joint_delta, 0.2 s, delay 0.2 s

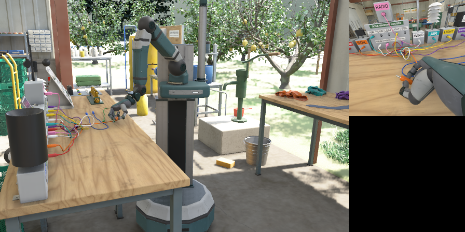R joints 50 38 139 -50 63, 397 -346 37, 71 -2 -70, -10 -99 -7, 0, tips 18 36 106, 19 57 106, 7 45 64. Torso joints 657. Base. Camera 2001 -165 482, -96 8 -25, 8 100 1

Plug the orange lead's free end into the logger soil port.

R504474425659659500t501513492i503487493m500501497 B500500500
